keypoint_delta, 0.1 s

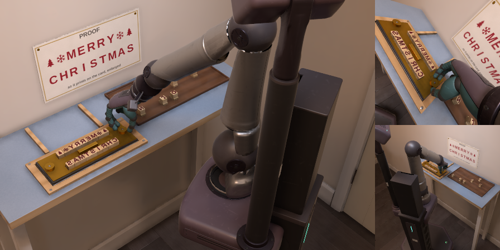R -170 973 1092, 1 100 0, -93 1 37, 28, tips 15 25 124, 24 68 125, 6 68 125, -10 40 66, -21 39 59. Base. Camera 1013, 1 66 75, 100 -2 0

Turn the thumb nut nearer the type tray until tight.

R499499499499500515502500488t500500500i500500500m500499500r500500500l500500500 B500500500
